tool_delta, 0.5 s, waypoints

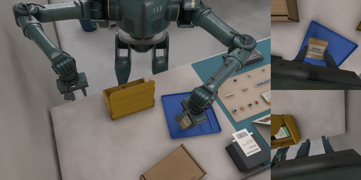R -257 723 414, 0 100 -1, -94 0 -33, 40. L 223 789 321, 0 100 0, -36 0 93, 55. Base. Camera 865, -1 86 52, 100 1 0

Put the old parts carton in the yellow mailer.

R500500500500500500500 L489683463500501502498
